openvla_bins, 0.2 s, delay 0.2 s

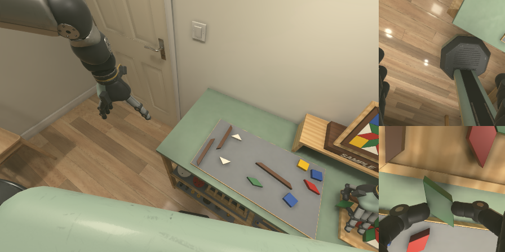R 622 314 611, -2 61 79, -26 76 -59, 22, tips 0 -22 129, 23 87 142, 0 18 131, -23 91 138. L -219 -44 534, 0 58 82, 99 14 -10, 126, tips 0 76 145, 23 -74 147, 0 -74 147, -23 -74 147. Base. Camera 732, 0 -58 -82

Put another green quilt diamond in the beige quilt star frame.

155 150 114 127 161 176 16 128 128 128 128 128 128 128 128 128 128 128 128 128 128 128 128 128 128 255 128 128 128 128 128 128 128 128 128 128 128 128 128 128 128
